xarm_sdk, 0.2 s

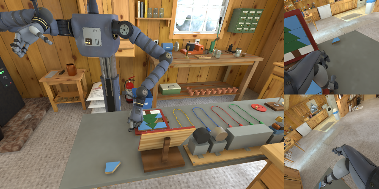R 530 -55 1311, 53 67 -52, 71 -69 -17, 96, tips 15 -12 123, 21 106 124, 4 106 125, -13 107 122, -28 104 102. L 472 312 855, 10 -38 -92, -96 -26 0, 31, tips 16 -15 107, 16 -78 108, 6 -44 74, -10 -41 66, -21 -39 60. Base. Camera 1040 457 1428, -85 -10 -51, -13 99 2
right.set_servo_cartesian([529.8, -54.8, 1310.7, -162.1, -57.1, 30.6])
right.set_gripper_position(850)
right.move_thumb(14.9, -12.1, 123.1)
right.move_index(21.1, 105.6, 124.2)
right.move_middle(3.9, 106.3, 125.3)
right.move_ring(-12.5, 106.7, 121.6)
right.move_little(-28.2, 104.3, 102.2)
left.set_servo_cartesian([471.7, 312.0, 854.5, -180.0, -23.3, -74.7])
left.set_gripper_position(272)
left.move_thumb(15.8, -15.1, 107.1)
left.move_index(15.8, -78.1, 108.1)
left.move_middle(6.3, -43.5, 74.3)
left.move_ring(-9.6, -40.8, 65.7)
left.move_little(-21.1, -39.3, 59.6)
base.move(0.0, 0.0, 0.0)

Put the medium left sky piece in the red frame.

right.set_servo_cartesian([530.1, -54.9, 1310.3, -162.1, -57.2, 30.7])
right.move_thumb(14.9, -12.0, 123.1)
left.set_servo_cartesian([549.8, 294.9, 855.2, -180.0, -22.2, -75.2])
left.move_thumb(16.2, -15.2, 107.7)
left.move_index(15.7, -77.9, 108.1)
left.move_middle(6.3, -43.5, 74.4)
left.move_ring(-9.6, -40.8, 65.8)
left.move_little(-20.8, -39.3, 59.7)
base.move(-0.1, 0.0, 0.0)
